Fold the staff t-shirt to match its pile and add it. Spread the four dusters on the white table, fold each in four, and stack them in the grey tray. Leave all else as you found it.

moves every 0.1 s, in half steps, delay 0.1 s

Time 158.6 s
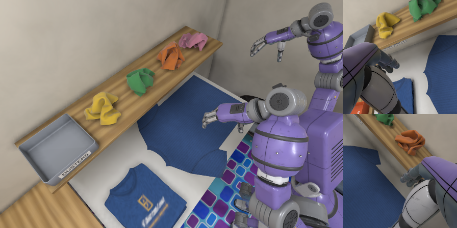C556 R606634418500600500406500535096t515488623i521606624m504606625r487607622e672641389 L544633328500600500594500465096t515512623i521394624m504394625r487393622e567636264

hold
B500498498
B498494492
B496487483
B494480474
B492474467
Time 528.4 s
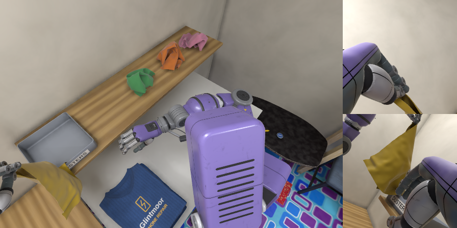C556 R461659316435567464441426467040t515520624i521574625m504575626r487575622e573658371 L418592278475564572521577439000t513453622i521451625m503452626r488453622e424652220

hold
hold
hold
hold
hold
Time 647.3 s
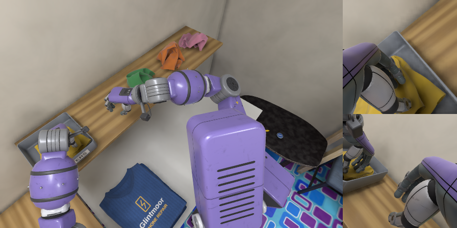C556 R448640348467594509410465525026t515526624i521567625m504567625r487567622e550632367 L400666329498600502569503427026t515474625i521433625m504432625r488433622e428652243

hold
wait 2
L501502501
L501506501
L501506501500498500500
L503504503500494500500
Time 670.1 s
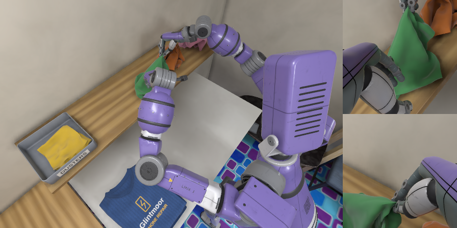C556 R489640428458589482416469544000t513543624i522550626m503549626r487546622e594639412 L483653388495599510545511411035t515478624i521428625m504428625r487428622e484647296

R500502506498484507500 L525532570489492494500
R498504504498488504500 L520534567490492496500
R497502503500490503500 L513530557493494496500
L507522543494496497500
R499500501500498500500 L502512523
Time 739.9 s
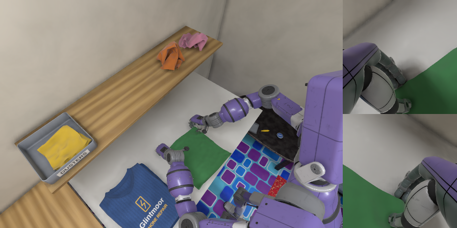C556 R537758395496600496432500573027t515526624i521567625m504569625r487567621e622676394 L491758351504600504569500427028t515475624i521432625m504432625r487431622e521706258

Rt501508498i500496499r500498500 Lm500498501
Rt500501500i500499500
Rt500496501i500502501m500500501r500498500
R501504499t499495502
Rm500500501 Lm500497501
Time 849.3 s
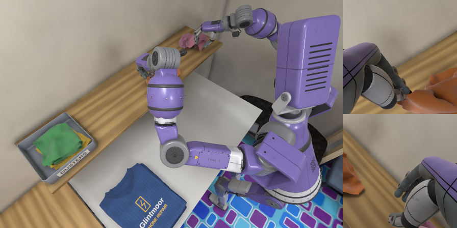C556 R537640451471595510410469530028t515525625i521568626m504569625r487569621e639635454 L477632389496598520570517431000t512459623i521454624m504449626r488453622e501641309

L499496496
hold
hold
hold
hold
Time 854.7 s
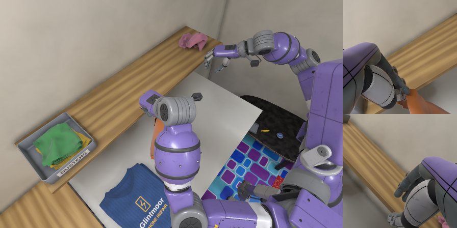C556 R545640406470595510409469529028t515525625i521568626m504569625r487569621e647635409 L485631342496598520569517430000t512458623i521454624m504449626r488453622e510641262

hold
hold
hold
hold
hold
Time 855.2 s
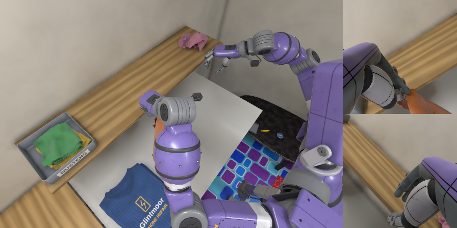C556 R545640406470595510409469529028t515525625i521568626m504569625r487569621e647635409 L485631342496598520569517430000t512458623i521454624m504449626r488453622e510641262

hold
hold
hold
hold
hold
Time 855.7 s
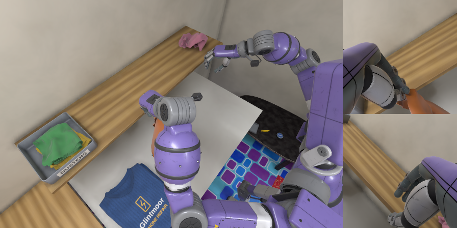C556 R545640406470595510409469529028t515525625i521568626m504569625r487569621e647635409 L485631342496598520569517430000t512458623i521454624m504449626r488453622e510641262

hold
hold
hold
hold
hold
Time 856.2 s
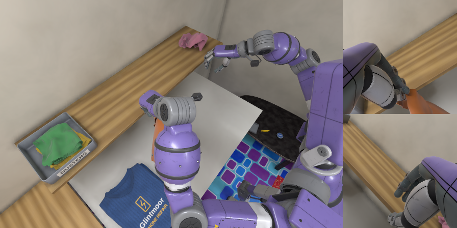C556 R545640406470595510409469529028t515525625i521568626m504569625r487569621e647635409 L485631342496598520569517430000t512458623i521454624m504449626r488453622e510641262

hold
hold
hold
hold
hold
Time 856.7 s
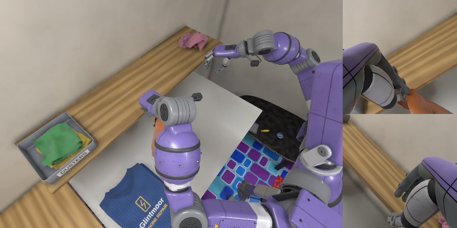C556 R545640406470595510409469529028t515525625i521568626m504569625r487569621e647635409 L485631342496598520569517430000t512458623i521454624m504449626r488453622e510641262

hold
hold
hold
hold
hold
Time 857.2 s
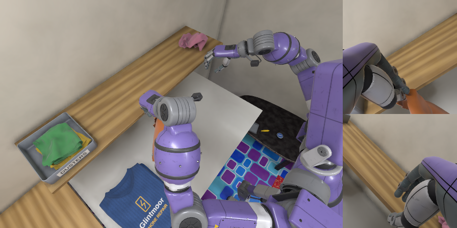C556 R545640406470595510409469529028t515525625i521568626m504569625r487569621e647635409 L485631342496598520569517430000t512458623i521454624m504449626r488453622e510641262

hold
hold
hold
hold
hold
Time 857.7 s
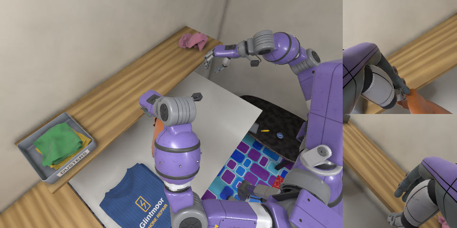C556 R545640406470595510409469529028t515525625i521568626m504569625r487569621e647635409 L485631342496598520569517430000t512458623i521454624m504449626r488453622e510641262

hold
hold
hold
hold
hold
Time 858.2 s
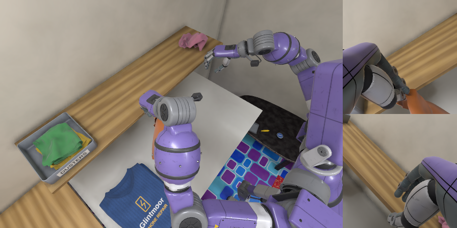C556 R545640406470595510409469529028t515525625i521568626m504569625r487569621e647635409 L485631342496598520569517430000t512458623i521454624m504449626r488453622e510641262

hold
hold
hold
hold
hold
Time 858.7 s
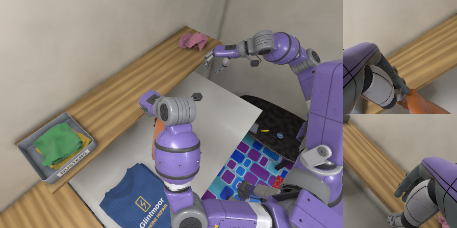C556 R545640406470595510409469529028t515525625i521568626m504569625r487569621e647635409 L485631342496598520569517430000t512458623i521454624m504449626r488453622e510641262

hold
hold
hold
R501504499500498500500 L503500503499506501500
R501510499499496501500 L504502507498512504500
R504516499498492504500 L508504512497518506500
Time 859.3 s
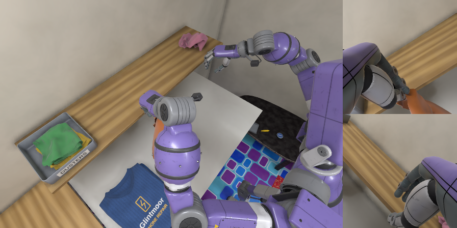C556 R545640406470595510409469529028t515525625i521568626m504569625r487569621e647635409 L485631342496598520569517429000t512458623i521454624m504449626r488453622e510641262

R506520497498490504500 L512506516497522506500
R506520497498490504500 L514506517496524507500
R506524497497490506500 L511506517496526507500
R506524497497488506500 L511508517496526507500
R504524499498488504500 L511508514496524507500
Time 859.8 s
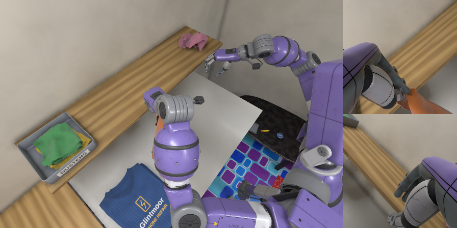C556 R546645405466594506409466522028t515525625i521568626m504569625r487569621e652640410 L488632346494598518552518417000t512458623i521454624m504449626r488453622e510642264

R503524497498488504500 L512508516496526507500
R504524496498490504500 L512506516497526508500
R506524497496490504500 L512506516497526508500
R504524499496488504500 L512508516496524507500
R503524500498488504500 L512508516496524507500
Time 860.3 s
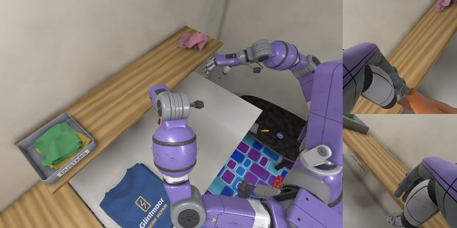C556 R547651404462593500408463513028t515525625i521568626m504569625r487569621e656645411 L491634350490598516531518407000t512458623i521454624m504449627r488453622e510643267

R503526497498488504500 L512508516496526507500
R503526497497490506500 L512508516496526507500
R503526497497490506500 L512508516496526507500
R501526499498488504500 L512508516496524507500
R501528499498488504500 L511510514498524507500
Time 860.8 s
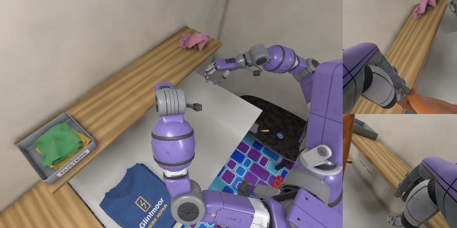C556 R548658403458591494409459505028t515525625i521568626m504569625r487569621e660649411 L494636354488598514508515402000t512458622i521454624m504448627r488453622e511643271

R501528499498490504500 L512510513498526507500
R500526497497492506500 L514510514500526506500
R499526496498492507500 L514508514501526507500
R499528496500490506500 L512510513501526507500
R499528493500490506500e507510499 L512510513501526507500
